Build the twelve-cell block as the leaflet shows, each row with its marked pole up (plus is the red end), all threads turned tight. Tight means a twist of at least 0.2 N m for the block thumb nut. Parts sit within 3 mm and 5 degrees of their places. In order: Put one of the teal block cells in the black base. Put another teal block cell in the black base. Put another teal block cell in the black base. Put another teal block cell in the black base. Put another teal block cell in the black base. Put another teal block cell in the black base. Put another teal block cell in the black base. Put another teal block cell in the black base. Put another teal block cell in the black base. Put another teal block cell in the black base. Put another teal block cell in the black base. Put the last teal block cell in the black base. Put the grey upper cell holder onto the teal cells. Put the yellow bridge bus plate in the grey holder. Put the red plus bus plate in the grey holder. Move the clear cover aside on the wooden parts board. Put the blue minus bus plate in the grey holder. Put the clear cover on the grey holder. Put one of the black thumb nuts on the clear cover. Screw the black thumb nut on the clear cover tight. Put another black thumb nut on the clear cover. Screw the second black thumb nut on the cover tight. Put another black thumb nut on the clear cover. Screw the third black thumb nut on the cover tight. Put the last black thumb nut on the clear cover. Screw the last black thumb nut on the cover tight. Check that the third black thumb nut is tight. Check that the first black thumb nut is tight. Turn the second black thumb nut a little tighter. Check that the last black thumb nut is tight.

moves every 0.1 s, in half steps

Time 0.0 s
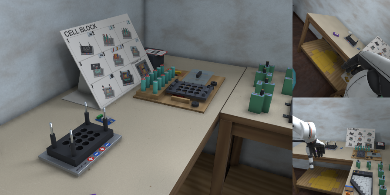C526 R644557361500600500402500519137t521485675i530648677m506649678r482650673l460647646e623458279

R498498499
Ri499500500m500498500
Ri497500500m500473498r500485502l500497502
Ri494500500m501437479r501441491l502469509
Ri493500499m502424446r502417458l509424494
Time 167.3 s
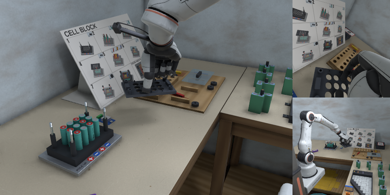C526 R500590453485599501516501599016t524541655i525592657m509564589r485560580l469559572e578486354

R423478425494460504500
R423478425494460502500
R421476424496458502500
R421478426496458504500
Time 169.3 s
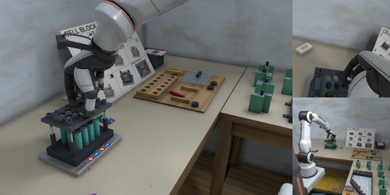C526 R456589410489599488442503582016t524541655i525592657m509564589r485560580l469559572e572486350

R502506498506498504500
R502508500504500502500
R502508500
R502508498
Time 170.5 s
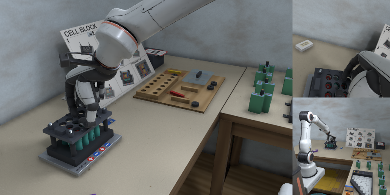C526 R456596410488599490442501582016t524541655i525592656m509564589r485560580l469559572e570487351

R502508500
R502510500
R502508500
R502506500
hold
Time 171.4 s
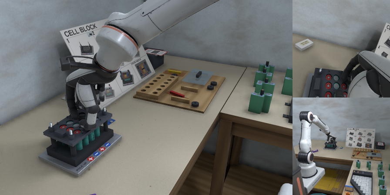C526 R456597410488599490442501582016t524541655i525592656m509564589r485560580l469559572e569487351

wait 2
Rt501506498i501494498
Rt500501500i500499500
Rt500499500i500501500
Rt500498500i500502500
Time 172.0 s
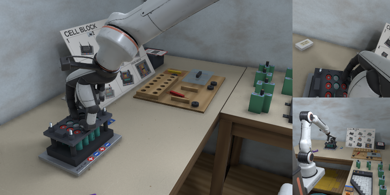C526 R456597410488599490442501582016t525541655i525592657m509564589r486561579l469559572e569487351

hold
hold
R502494498
R502482498
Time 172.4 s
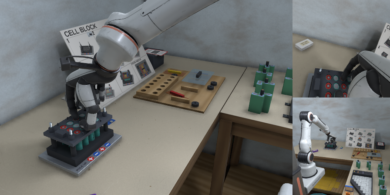C526 R456597410488599490442501582018t525539655i525594656m509564589r486561579l469559572e570487351

R502474500t499500500m500499505r500499502l500499502
R502482500i499500500m500498510r500497509l501497507
R502494500m500497511r500499507l501498505
Rm500500508r500499504l501498508
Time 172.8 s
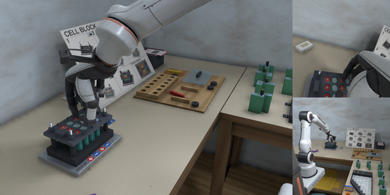C526 R456594410488599490442501582017t524539655i524594656m509562599r486558586l469557578e571487350

Rm500500506r500500503l501499506
Rl501499505
Rr500500503
R504498500r500500503
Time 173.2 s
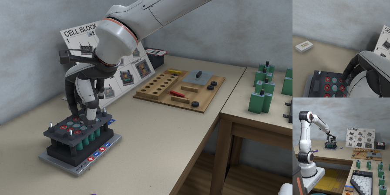C526 R456594410488599490442501582017t524539655i524594656m509561605r486558590l469555584e571487350

Rr500500503
Rm500500501
R502500500r500499502
hold
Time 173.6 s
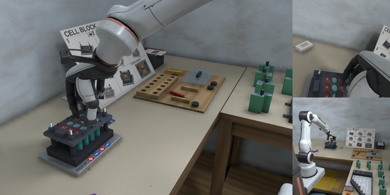C526 R456594410488599490442501582017t524539655i524594656m509561605r486557593l470555584e571487350

R502498500t500502500i500498500
R504482504t500505500i501495500
R507464511500502502500
R520456531500508502500i501495500
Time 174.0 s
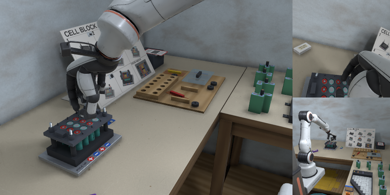C526 R457590412487599490443500582010t524544655i525589657m509561605r486557594l470555584e572486350

R534464556498512502500t500502500i500495500
R545478579498516502500
R550496590498518502500t500503500
R554506594498520504500t500503500
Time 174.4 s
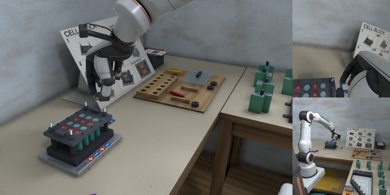C526 R466586429484598490454502589006t524546655i525585657m509561605r486557594l470555584e575486352

R556510594500522504500t500500499i500498499
R556510594502522502500t500502498i501495498m500500498r500500498l501500499
R554512592502520502500t500499500i500499500m500501500r500500501l500500501
R552512592502520504500t500502500i500499500m500501499r500500499l501500500
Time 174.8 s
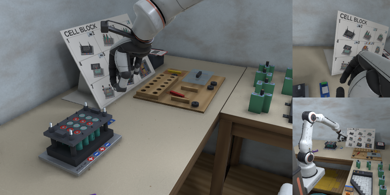C526 R478589450480598492468501595004t524548654i526583656m509562604r486557593l470555584e574487357

R552512592502522504500t500501501i500502501m499500501r500500501l500500501
R554512592500522502500
R554510592502520502500
R554510594502520504500
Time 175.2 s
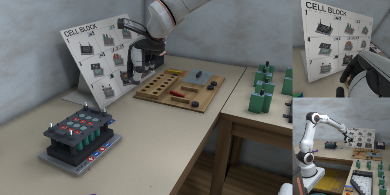C526 R489592471476597494483501599003t525549655i526584656m508561605r486557594l469555585e573490365

R552512592502522504500
R552512592502522502500
R552512592504522502500
R554510592504522502500
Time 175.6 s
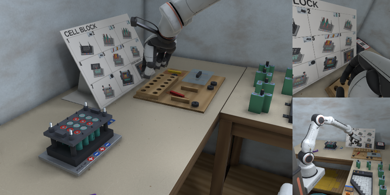C526 R500595491473596498499501600003t525549655i526584656m508561605r486557594l469555585e571494375

R554510592502522504500
R552510590502520504500
R552510590504520502500
R552510592504522502500
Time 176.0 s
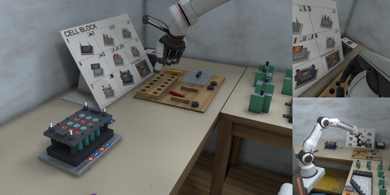C526 R510597509471596502512502599003t525549655i526584656m508561605r486557594l469555585e571500387

R552510592504522502500
R550510590504522502500
R550510590504522502500
R550512592506522504500
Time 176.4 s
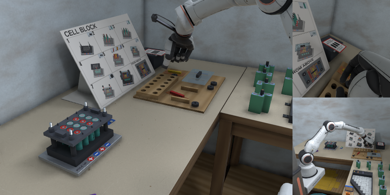C526 R522600532469595508529502596003t525549655i526584656m508561605r486557594l469555585e571510399

R552514592506520504500
R548522585504520502500
R543530579504518502500
R526534554504514500500
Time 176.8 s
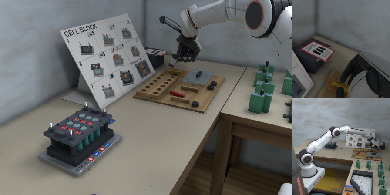C526 R532606551468594513542502591003t525549655i526584656m508561605r486557594l469555585e572525411

R514534527504508500500
R503522508
hold
hold
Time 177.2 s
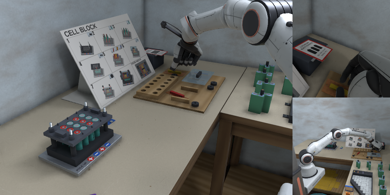C526 R533610553468594515544501590003t525549655i526584656m508561605r486557594l469555585e572530414

hold
hold
hold
R498496496
R496496496
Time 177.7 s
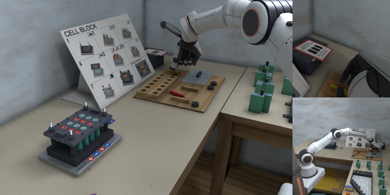C526 R533610553468594515544500590003t525549655i526584656m508561605r486557594l469555585e572530414

hold
R500496498
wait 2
R502504498
R502512498502502500500
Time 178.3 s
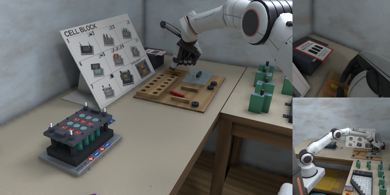C526 R533610553468594515544500590003t525549655i526584656m508561605r486557594l469555585e572530414

R502516498
R500514498
hold
hold
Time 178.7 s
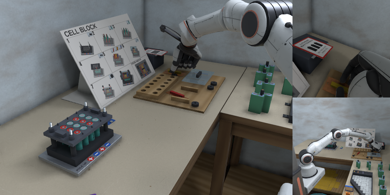C526 R533614553468594516545500589003t525549655i526584656m508561605r486557594l469555585e572531415

hold
hold
Rt500503500i500497500
Rt500505500i500495500
Ri500495500
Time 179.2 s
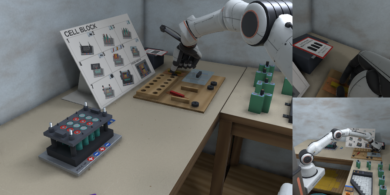C526 R533614553468594516545500589000t525551655i526582657m508561605r486557594l469555585e572531414

Rt500504500i500495500
Rt500499500i500498500
Rt500501499i500498498r500500499l501500499
Rt500503498i501496497m500501497r500501496l501501497
Rt501505497i501494496m500500495r500500496l501501496
Ri501494497r500500496l501501496
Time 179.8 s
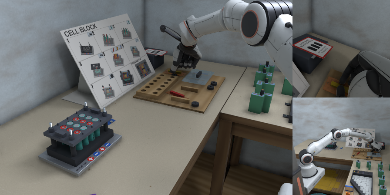C526 R533614553468594516545500589000t525553655i526580657m509562603r486558591l470556583e572531414

Rt501506497m500500495r500500496l501501496
Rm500500496r500500496
Rm500500496r500501496l500501497
Rm500500496r500501496l500500497
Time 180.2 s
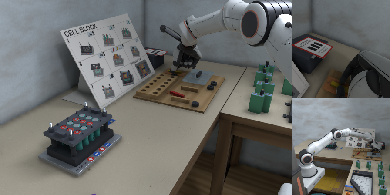C526 R533614553468594516545500589000t525552654i526580657m509562596r486557586l470557577e572531414

R500494498m500500496r500501496l500501497
R500480498m500500496r499501496l500501497
R498464494m500501496l500501497
R491454479r499502498l500501498
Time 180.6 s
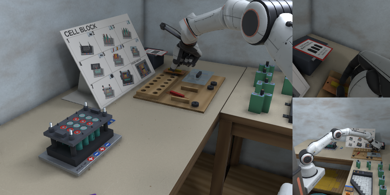C526 R533610553468593516545500589000t525552654i526580657m509562591r486559581l469559573e572530414

R481452459m500502498
R466458434
R454466415r500502499
R448476406
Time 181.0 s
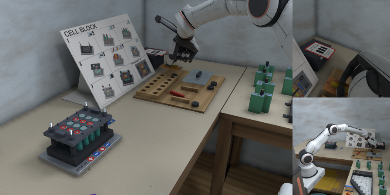C526 R526602540468593517545499589000t525552654i526580657m509564589r486560580l469559572e570516404

R448480404
R449482402498502500500
R449482402
R448482404
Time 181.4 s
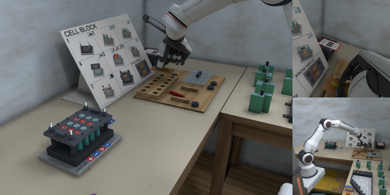C526 R515598520468593518546499589000t525552654i526580657m509564589r486561580l469559572e568504390

R449482402
R449482402
R448482404
R448482404
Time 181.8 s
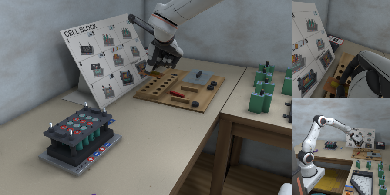C526 R504594499468593518546499589000t525552654i526580657m509564589r486561580l469559572e567496377

R448482404496500500500
R449482402
R448482404498500500500
R448482404
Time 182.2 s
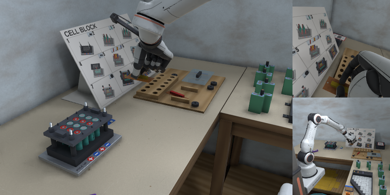C526 R493590479469593518547499588000t525552654i526580657m509564589r486561580l469559572e567492367

R446482404498500500500
R448482404
R450484404496500500500
R448482404
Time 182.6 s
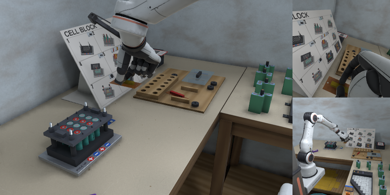C526 R481587458469593518547499588000t525552654i526580657m509564589r486561580l469559572e567489358

R448482406498500500500
R448482404
R448482404498500500500
R448482406
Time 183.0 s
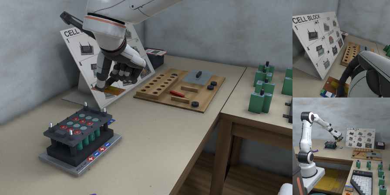C526 R470583437469593518548498588000t525552654i526580657m509564589r486561580l469559572e565489352

R448484406
R448490404
R450502408498500500500
R459526425
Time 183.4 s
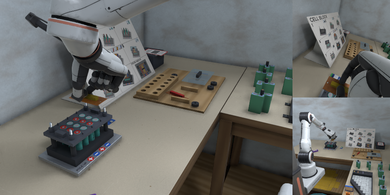C526 R459581417470593519548498588000t525552654i526580657m509564589r486561580l469559572e561490348

R471546448
R486550475496500502500
R497542492
R502524500
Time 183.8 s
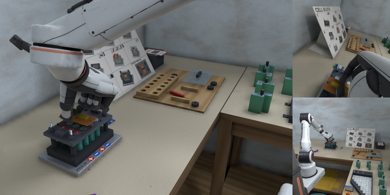C526 R455591410470594518549499587000t525552654i526580657m509564589r486561580l469559572e555492347

hold
hold
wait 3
R504498500
hold
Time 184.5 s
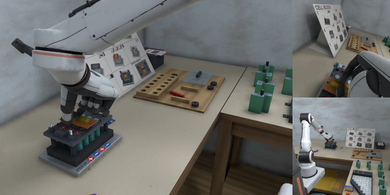C526 R455592410469594517548500587000t525552654i526580657m509564589r486561580l469559572e555492347

R504498502
hold
hold
hold
R504500500500500502500
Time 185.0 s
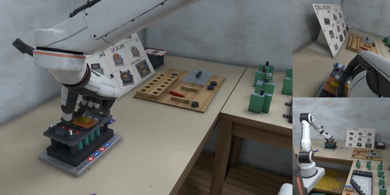C526 R455593410469594517548500587000t525552654i526580657m509564589r486561580l469559572e555492347

R506502502500500504500
R506502502498500504500
R504502502
R502504500
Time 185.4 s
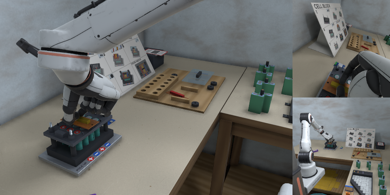C526 R455593411467593516548502588000t525552654i526580657m509564589r486561580l469559572e556492348

R502508500
R502508500
hold
R502498500
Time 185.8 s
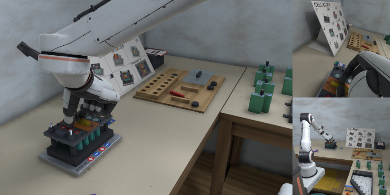C526 R455595411467593516548502588000t525552654i526580656m509564589r486561580l469559572e555492348

R502498500
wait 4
Rt500505498i501496499
R504498500t500502499i500498499
Rt500499500i500501500
hold
Rt500498500i500503500
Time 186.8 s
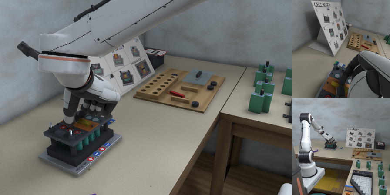C526 R455595411467593516548502588000t525552654i526580656m509564589r486561580l469559572e556492348

Rt500497500i499504500m500499505r500498503l501498503
Rm500499508r500496505l500499505
Rm500499508r500497509l501496505
Rm500500503r500499507l501498507
